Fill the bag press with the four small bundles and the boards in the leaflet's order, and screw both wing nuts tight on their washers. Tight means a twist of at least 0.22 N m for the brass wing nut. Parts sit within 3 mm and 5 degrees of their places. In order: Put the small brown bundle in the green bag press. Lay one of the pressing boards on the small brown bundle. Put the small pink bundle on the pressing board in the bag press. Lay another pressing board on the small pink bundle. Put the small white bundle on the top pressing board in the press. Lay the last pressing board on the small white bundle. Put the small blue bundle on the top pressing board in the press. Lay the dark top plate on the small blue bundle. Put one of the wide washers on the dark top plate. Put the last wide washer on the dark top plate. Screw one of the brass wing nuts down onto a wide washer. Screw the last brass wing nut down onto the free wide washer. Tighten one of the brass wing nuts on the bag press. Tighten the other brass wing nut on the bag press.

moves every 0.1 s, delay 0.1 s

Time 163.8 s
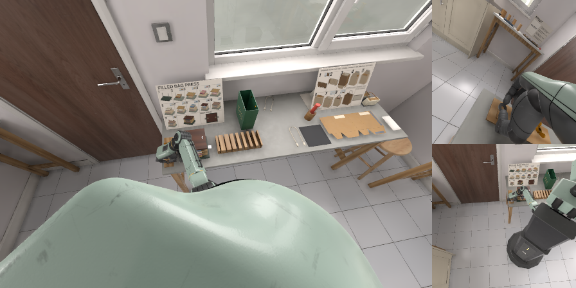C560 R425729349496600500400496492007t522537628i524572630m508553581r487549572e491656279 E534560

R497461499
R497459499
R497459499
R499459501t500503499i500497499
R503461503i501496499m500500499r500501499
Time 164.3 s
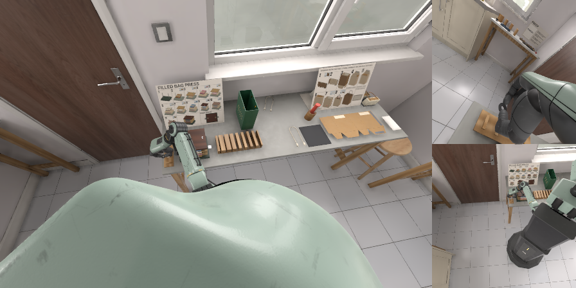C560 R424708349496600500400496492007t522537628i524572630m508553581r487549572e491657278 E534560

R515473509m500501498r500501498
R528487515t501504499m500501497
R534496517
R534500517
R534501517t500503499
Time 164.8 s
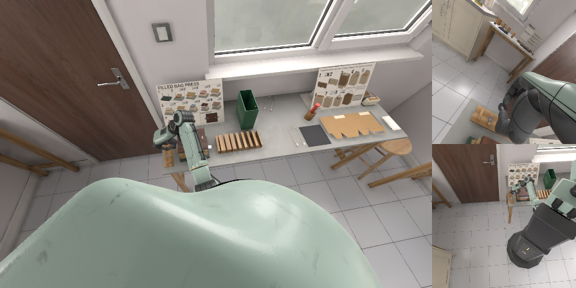C560 R434695354496600500400496492007t522537629i524572631m508554579r487550570e494655282 E534560

R534501517i500497499m500499502r500500501
R534500517r500500502
R534500517m500500503
R534501517m500500502
R534500517
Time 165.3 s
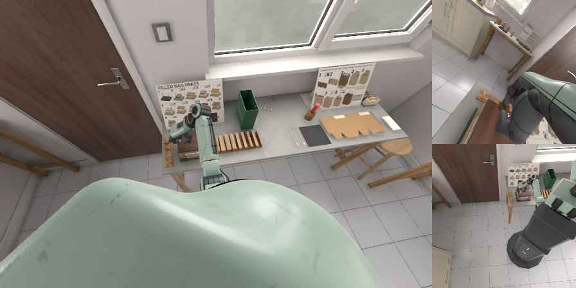C560 R453696364496600499400496492007t522537629i524572631m508553581r487550572e500653288 E534560

R534500517
R534500517
R534501517501500499500
R532501516
R523505511
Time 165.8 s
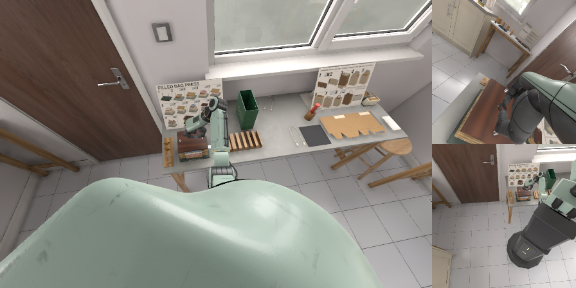C560 R472696373496600500400496492007t522537629i524572631m508553582r487550572e506649296 E534560

R514508507
R506508503
R502505501
R500503500
hold
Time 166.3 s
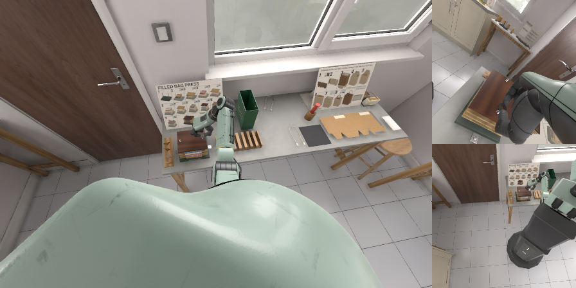C560 R479700377497600500400497492007t522537629i524572631m508553582r487550572e509647299 E534560

hold
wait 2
R500501501
R499502501
R499503501500500499500
R500504501
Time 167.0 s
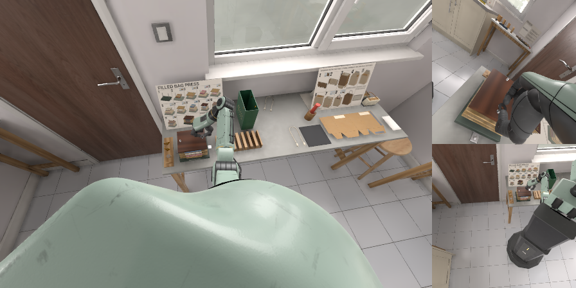C560 R479701377497600500400497492007t522537629i524572631m508553582r487550572e509647299 E534560

R500504501
R500504501
R500505500
R500507500
R500506500
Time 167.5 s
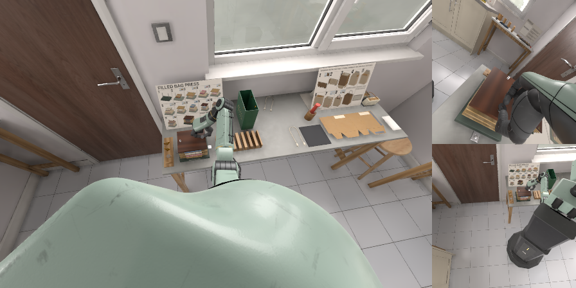C560 R479703378498600500400498492007t522537629i524572631m508553582r487550572e509647300 E534560

R500504500
hold
hold
hold
Rt500501499i500499499
Rt500500499i500499500
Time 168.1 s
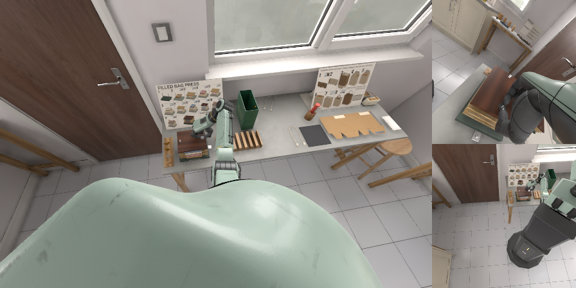C560 R479705378498600500400498492007t522537629i524572631m508553582r487550572e509647300 E534560

Rt500499500i500501500
hold
Rt500498501i500502500
Rt500496500i499506500m500500503r500499503
Rt500494501i499508500m500500505r500499505
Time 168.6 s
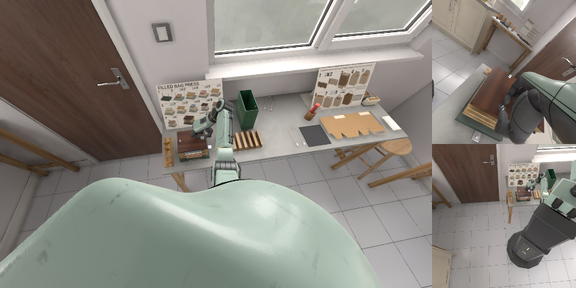C560 R479705378498600500400498492009t522535629i524574631m508553582r487550572e509647300 E534560

Rt500497499i499506499m500500506r500499506
Rr500499504
Rt500501499m500500503
Rr500500501
Rr500500501
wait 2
R496486498
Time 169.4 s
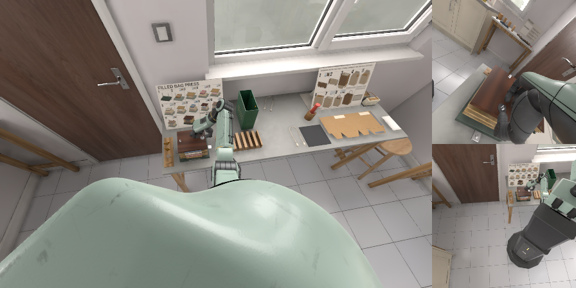C560 R479705378498600500400498492016t522532628i523581630m508552590r487548580e509647300 E534560

R488472496
R469472491
R452480485499499501500
R443489482
R440496482
